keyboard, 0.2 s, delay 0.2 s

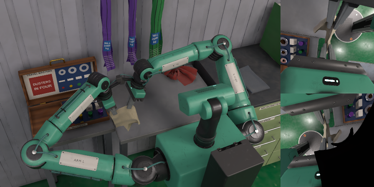R -21 1077 1014, -29 95 -11, -35 0 94, 6. L -89 1095 992, 27 96 9, 34 -1 -94, 7. Base. Camera 1282, 2 70 71, 100 -3 0

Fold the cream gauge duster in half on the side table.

R> x1 L> x1 B 0 31 0.0
